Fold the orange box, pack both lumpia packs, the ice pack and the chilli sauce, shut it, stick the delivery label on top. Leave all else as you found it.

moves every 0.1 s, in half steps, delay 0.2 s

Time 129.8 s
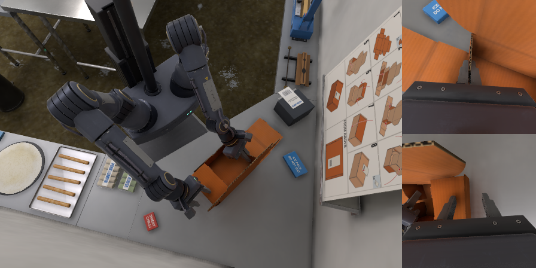C566 R498715281552586499436538434054e416624325 L545729321559574467451500413002e484628386

R525520529
R523526526
R524520524
R520516523497500503500
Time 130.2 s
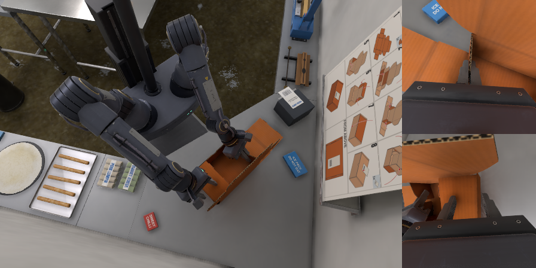C566 R504714288551586499436538433054e419623327 L545729321558574467450500413002e484628387

R514516517494500506500
R509526511487500515500
R507538511481500521496
R507546511476498522500
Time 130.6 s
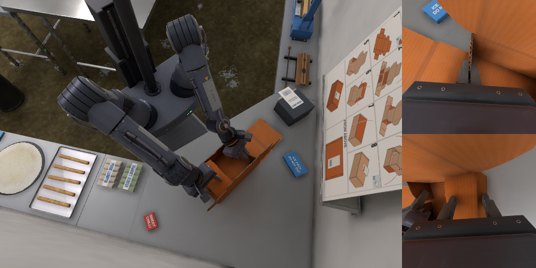C566 R508717291549587497435535433054e423623328 L545729321558574467450500413002e484628386

R506550508476498522485
R503548505481500521500
R505544510486500517490
R503532505493498508490 L496506492495504496500
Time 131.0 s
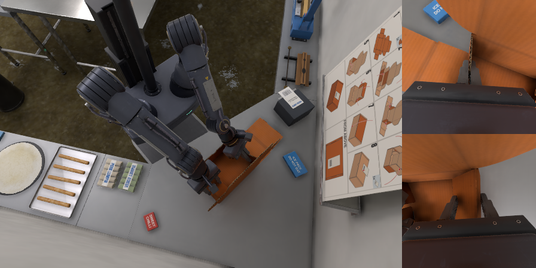C566 R508724291534592480430510429041e435623335 L545729321559574468451501413002e484628386

R501522504502496501490
R496514499504496499479
R494508498504496499490
R496500499504496501491
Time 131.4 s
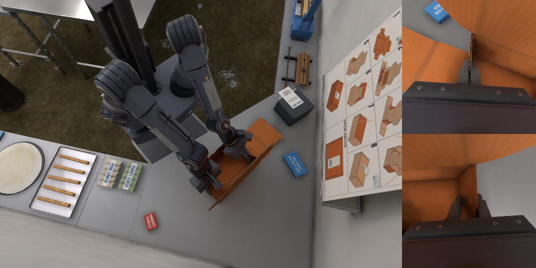C566 R507729290527592472429499429027e442624340 L545729322559574468452500412002e484628386

R493496496502498501492
R494494494502498501491
R495494496500498500491
R497494497500500500491
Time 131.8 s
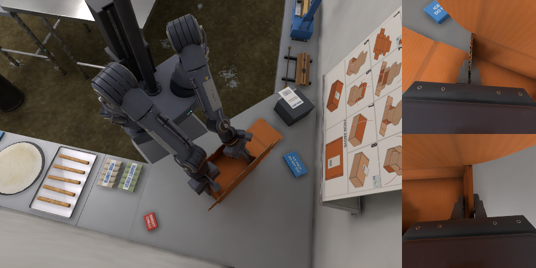C566 R506729289527593473430500429018e441624338 L545729321559574467451500413002e484628387

R499496502500500500494
R499496502500498500494
R499496502500498500495
hold
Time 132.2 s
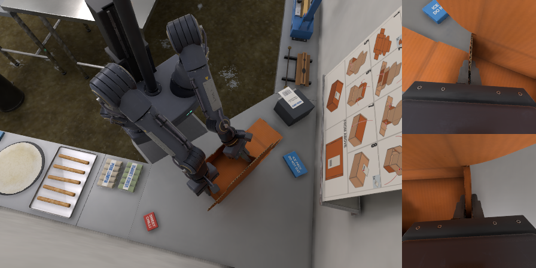C566 R505729288527593474430500429011e440624338 L545729321558574467451500413002e484628387

R503496505503496499495 L501506498
hold
hold
hold
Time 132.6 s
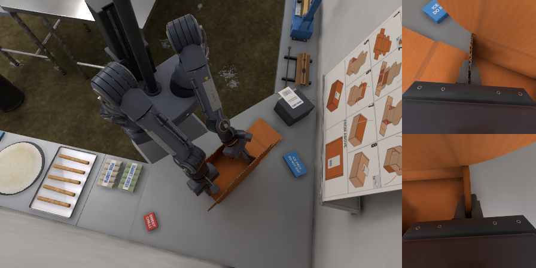C566 R505729288526593473429499430009e441624339 L545729321558574467451500413002e484628387

R501496504
hold
hold
R501502504503494499508
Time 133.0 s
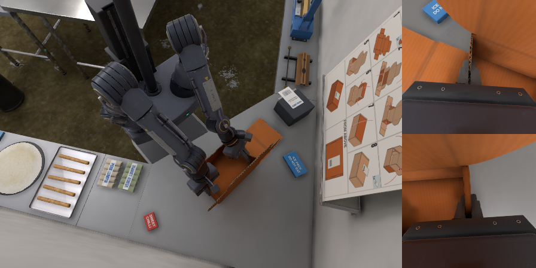C566 R505729288526593472429499430008e441624339 L545729321558574467451500413002e484628387

R501508504
R500518506
R500528506
R498540506502498501508
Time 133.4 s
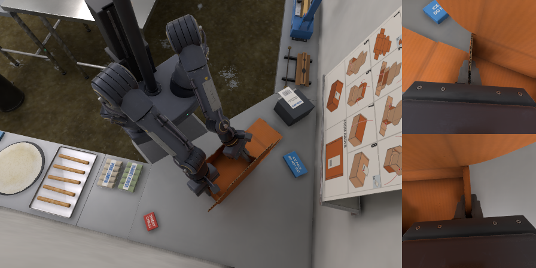C566 R505729288526593473430499429009e441624338 L545729321559574467451500413002e484628386

R498548506
R500542506
R500540506
hold
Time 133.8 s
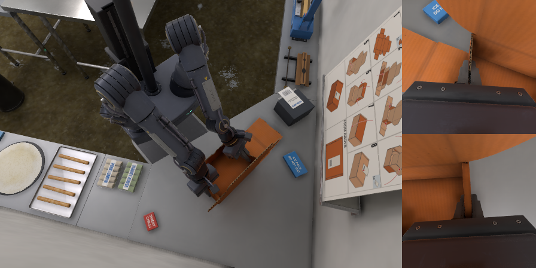C566 R505732288527592472429499429010e443625337 L545729321559574467451500413002e484628386

R501530504
R501514504
R501498504
R501496504
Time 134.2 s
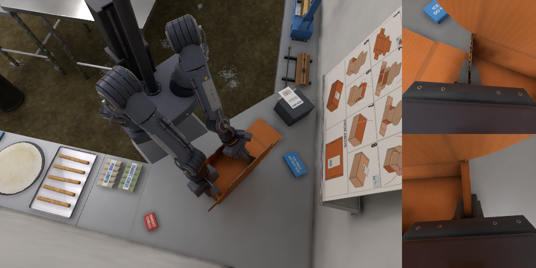C566 R505733288526593473429499429010e444625337 L545729321559574467450500413002e484628386

hold
hold
L499506496497502497516
hold
hold
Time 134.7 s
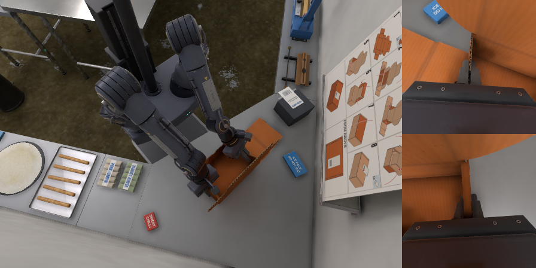C566 R505733288525593474429499429010e443625337 L545729321559574467450500413002e484628387

R501496504
hold
hold
hold
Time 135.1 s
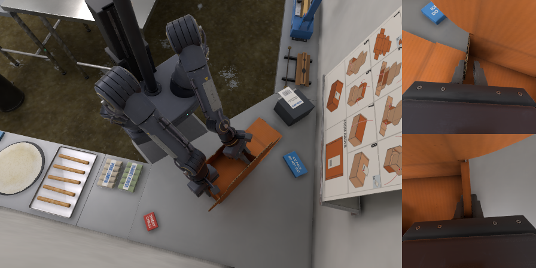C566 R505733288526593474430499429010e443625337 L545729321558574466449500414018e484628386

hold
L490486505
L482460511
L473422519
L471404533500500500500
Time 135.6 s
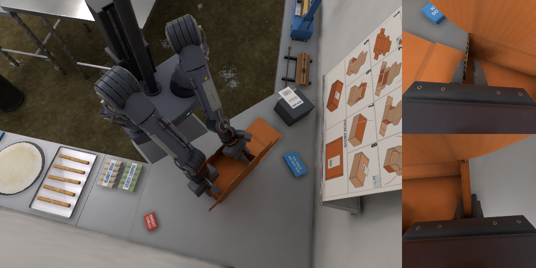C566 R505733288526593474430500428010e442625337 L544728321558574466449500414018e483627387

L505426558507508513500
L551462579513516525482
L583488591518518531500
L586500592518520531500
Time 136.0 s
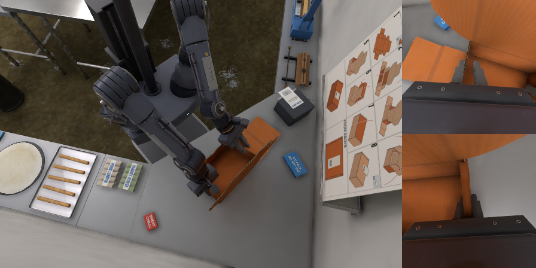C566 R505733288527593474430500428010e442625337 L540711328555576465447500415018e490618407

L586502594517520533500
L585504591519520533500
L583518583520520531500
L577540570520518529500
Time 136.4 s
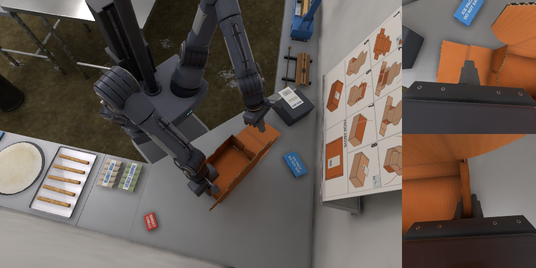C566 R505733288527593474430500428009e442625336 L559711348531590470436496423000e512617427

L556562541516512522500
L532574512513506512500
L513558500511502505500
L506536500508500502500
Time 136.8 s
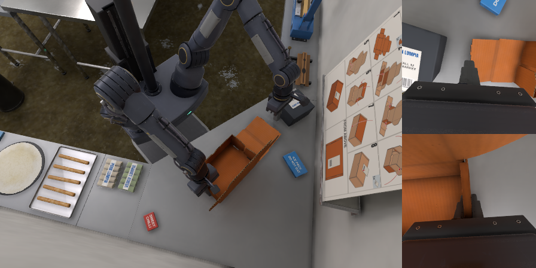C566 R505733288526593474430500428009e442625336 L575719362508598480429492430000e525623425

L502514501
hold
hold
hold
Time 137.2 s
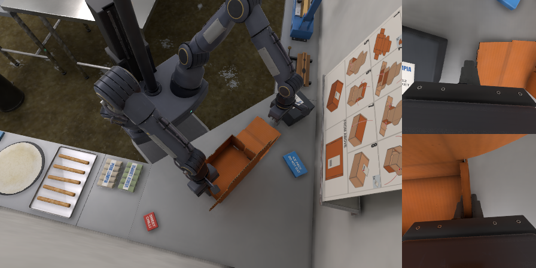C566 R505733288526593474430500428009e442625337 L577728361505599485429493430000e529626418

L491524503500498500500
L484544503500496500500
L484534499497498501500
L486508491497500503500
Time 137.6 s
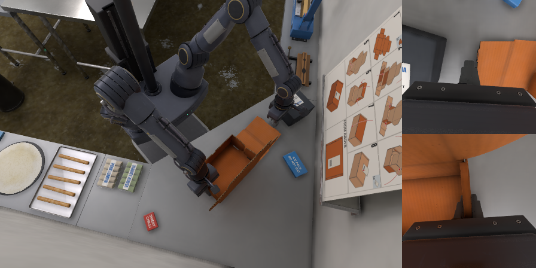C566 R505733288526593474430500428009e442625337 L576731362505599486429493430000e530627418

L483482486494500505500
L480466483491500510500
L474472477484500516500
L471490472479500521500
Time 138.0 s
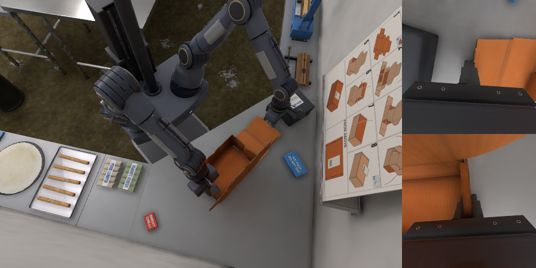C566 R505733288526593474430500428009e442625337 L573732360502598482430489430000e530627417

L466512468476500524500
L461528465473500527500
L456530461473500527500
L444528451475502528500
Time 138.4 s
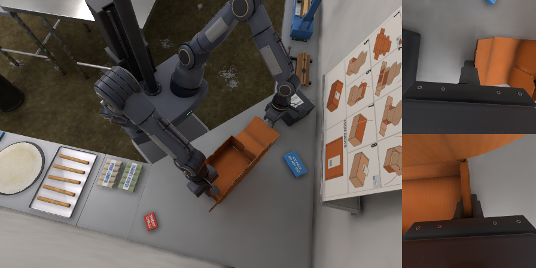C566 R504733288525593474430499429010e442625336 L568730355488594467434468432000e533628421

R513500511499498496500 L443520453484504518500
L461506465494500506520
L478466483497498497500
L479452485495496494540
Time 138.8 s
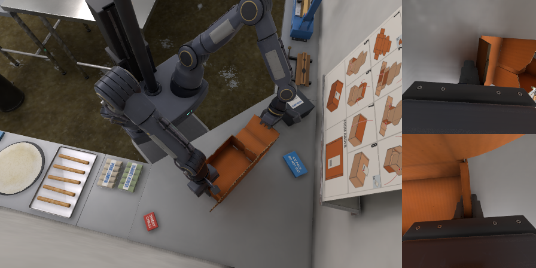C566 R505733288526593474430500428010e442625336 L560734347474585454440448439000e540633423

L478456483493494487540
L476462478493492481540
L467472471495492477540
L461486465496492474531
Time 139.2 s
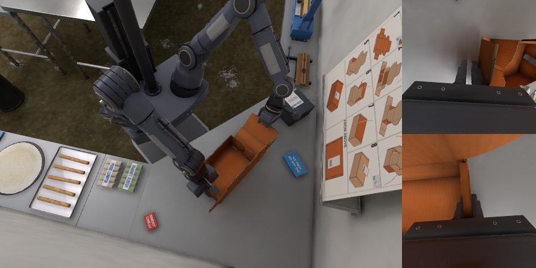C566 R504732287527592473430500428010e442625336 L558724344480585451440450438016e535629425

L455498463499494470500
L454502465499494470500
R503500505 L468478475
L476470484500500487500
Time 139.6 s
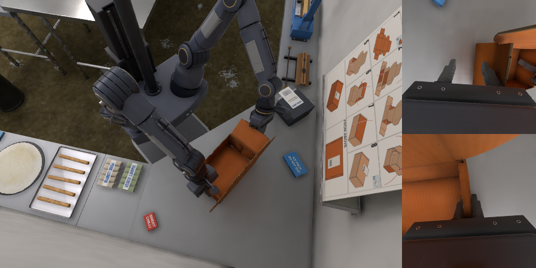C566 R504733288527593475431500428010e442625336 L551718337496586450437459434053e526623425

L474466475
L463466463
L461494465
L464518468
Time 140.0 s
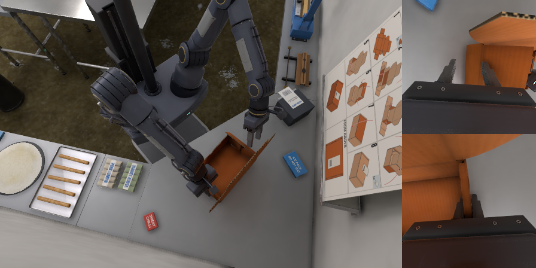C566 R504733288529593476431502427011e440625335 L547713333502587450436463433052e520621424

L472526475
L472522476
L480516483501502496500
L488518490506502494500
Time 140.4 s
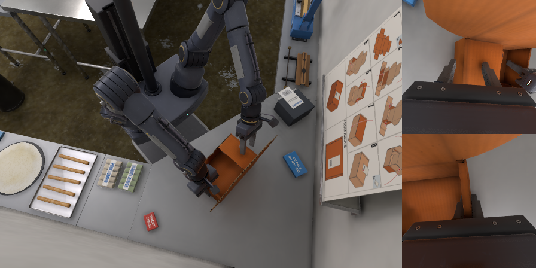C566 R505733288526593475431500428010e442625336 L540715326502586449435463434054e518621419

L493526496512500487500
L493540496521500479495
L493546496524500476500
L493548496524500476484
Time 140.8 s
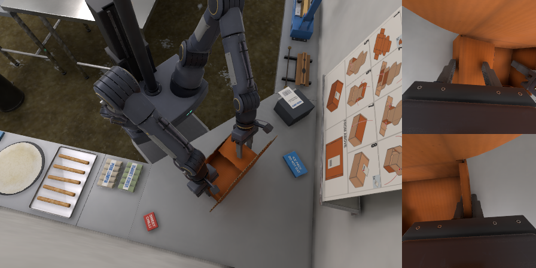C566 R505733288526593474431500428010e442625336 L538720325509589455432473432055e515621413

L496544499521500479500
L497540501517500484476
L497530501
L496518499500502500490
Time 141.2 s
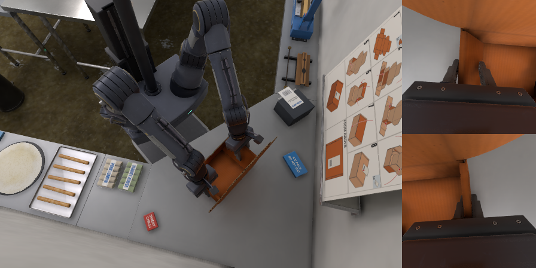C566 R504733288526593474430500428010e442625336 L539728325525593472430498428035e503622399

L501508504499502502490
L503506509500502500490
L508500513503502499490
L510496516503502499490
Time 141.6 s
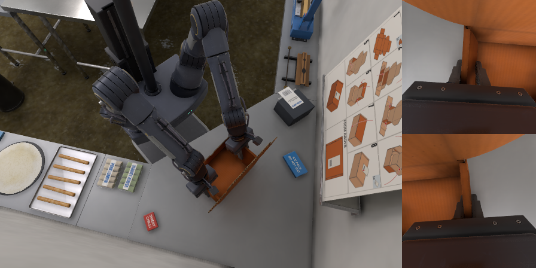C566 R504733288526593474430500428010e442625336 L540729326526593473430499429025e502623396

L507496511503502499490
L503496505503502497490
L501498503503502497491
L499498502501502496493
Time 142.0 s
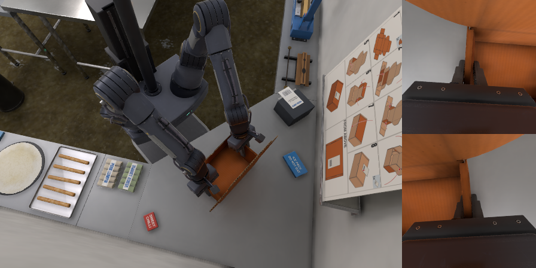C566 R505733288527593474431500428010e442625336 L541729328525593473430498428015e504623399

L498500499501502498495
L496500499501502498495
hold
L496500499498502499500
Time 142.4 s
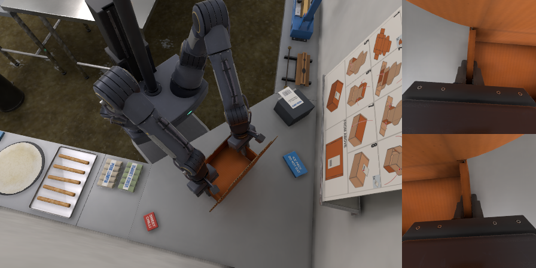C566 R505733288527593474431500428010e442625337 L542729329527593474430500428009e503623398

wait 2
L496504499498502499508
L496510499
L496522499
L496534499
L496540499
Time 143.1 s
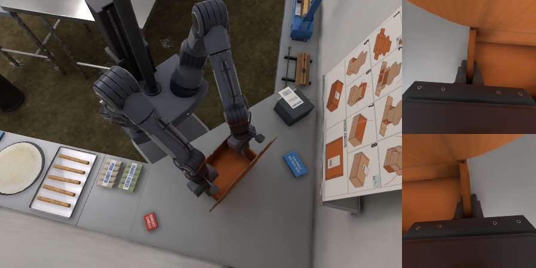C566 R505733288527593474431500428010e442625336 L542729329527593474430500428010e503623398

L496536499
L496530499
L498530499500502500508
L498530499
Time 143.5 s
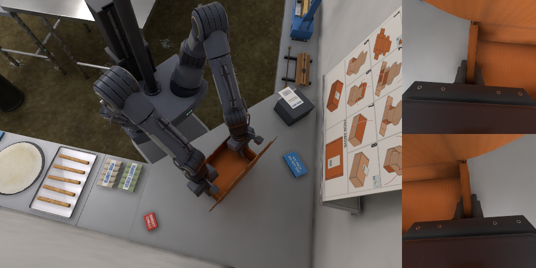C566 R504733288526593474430500428010e442625336 L542733328527593474430501428010e503624395

L498526499
L498514499
L498500499
L499496497
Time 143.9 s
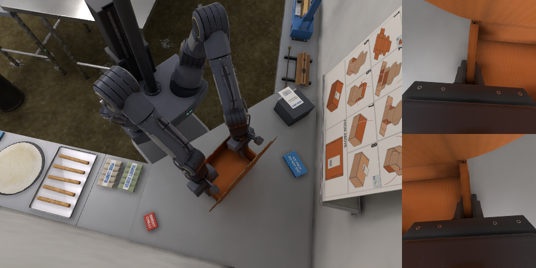C566 R504733288526593474430500428010e442625336 L542734329526593475431501428010e503625395

hold
hold
R498500508 L493496502
R492500512 L489498507
R486502517 L484498512
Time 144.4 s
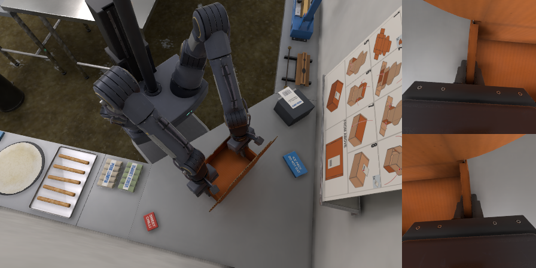C566 R505733288527593474430500428010e442625337 L542733329526593475430501428010e503624395

R486502519 L481498513
R487502515 L484498510
R493502510 L489498507
R498502508
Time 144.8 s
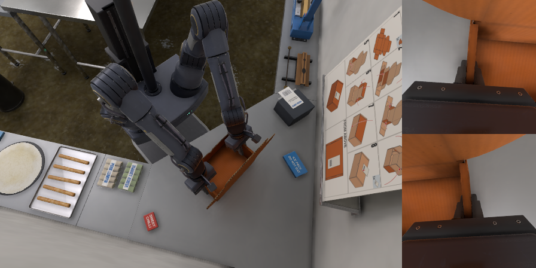C566 R502733290527593474431500428010e440623338 L539733331526593475430501428010e501623397

hold
hold
R499502504500500500519 L499498497496502499518
hold
hold
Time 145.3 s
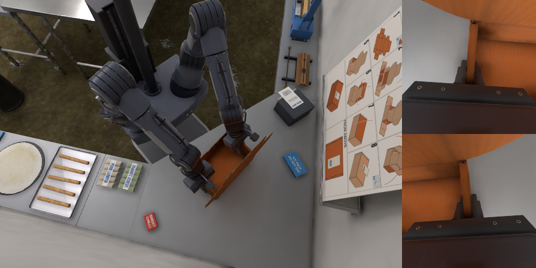C566 R501733291527593474431500428010e440623339 L538733332526593475430501428010e501623397

hold
R499500502 L499500502
hold
hold
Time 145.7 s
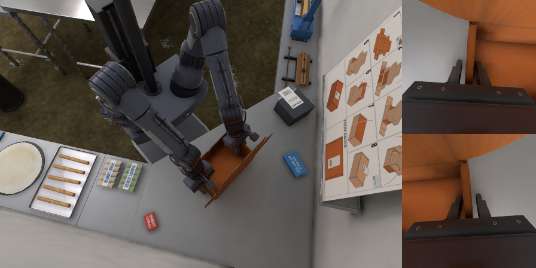C566 R501733292527593474431500428029e440623339 L538733332526593474430500429028e501623398

hold
R497480501 L499480504
R497456503 L497454503
R496422505 L494418505
R491398508 L493392508
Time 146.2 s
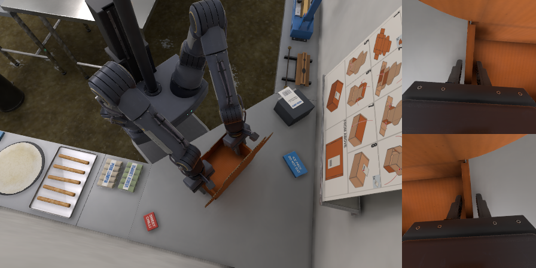C566 R501732292527593474431500428029e438623339 L538732332526593474430500429028e501622399

R482386509500502500500 L500384525498504499500
R467394511502506501540 L515402547496508499540
R433436513508522502540 L537462570496510499540
R401480515513542504540 L554522582495512496540
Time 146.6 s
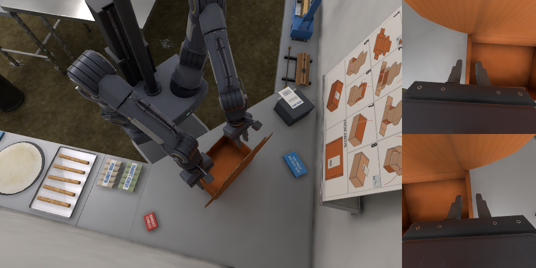C566 R499711293527593474430500428029e425617344 L537711334526592473429500430028e500616415

R382508515515550505540 L574550578495514494540
R381518517513548504540 L586548558495516494540
R379522519513548504530 L602532523495516496539
R379522519515546505500 L611514487493514496500
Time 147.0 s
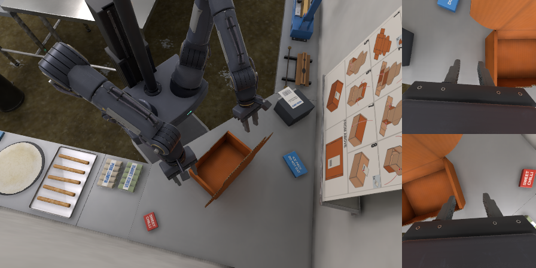C566 R480704296519595475414504448064e408616347 L548711350526591467423499437043e507616430

R379522519515546505500 L610504455495514494500
R376522520515548505500 L603500434495516494500
R376522520515548505500 L586498414493516496500
R383524520513546506500e413538510 L568498404493514496500
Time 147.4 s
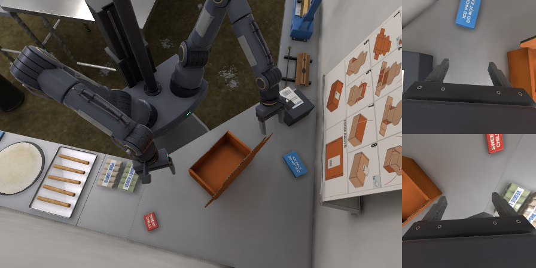C566 R455708299509598481402505481094e388619347 L571716349524589461416499446082e518620424

R407536517513544506500 L549512411494514494500
R435544513511538504500 L533526429494512494500
R465540510507528504500 L519530458495508496500
R486530506505516504500 L507524479496506499500
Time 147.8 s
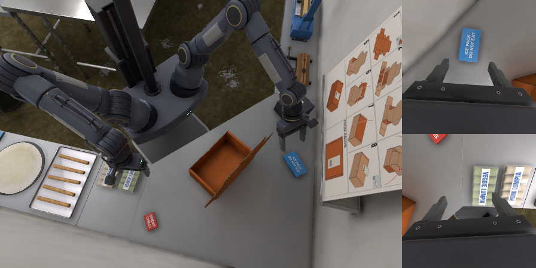C566 R431714303501599489401503515094e370626350 L587717330522586454410500455082e531629410

R497516503 L500512494
R497504501500502500500
hold
R499498502
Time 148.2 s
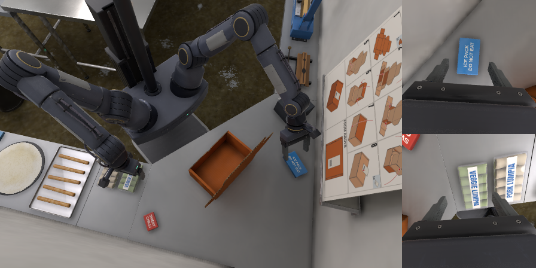C566 R427721304498600494404500529094e374624350 L590722324521585451409500459082e535634406

R499502502 L500502500
R495518503500494500500 L505516491
R489538503500490500500 L508534480
R492554500500492500500 L513548473
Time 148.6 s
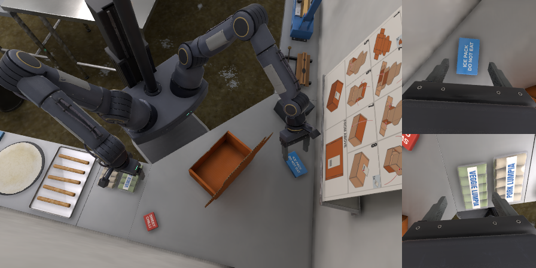C566 R427721304498600493404500529094e374624350 L590722324521585451409500460082e535634406

R496560499 L513550471
R498548499 L511540478
R496526499 L506522487
R496510501 L502508494
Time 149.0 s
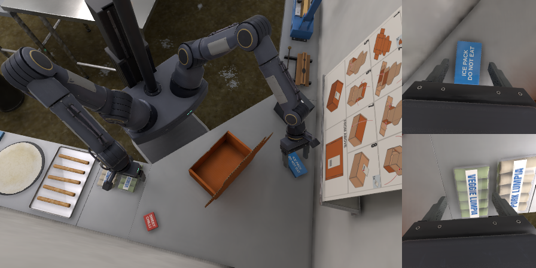C566 R425732304498600494403500524094e387619348 L593732318521585451409500460082e539641400

hold
hold
R500500500500500500469 L499498502500500500469
hold
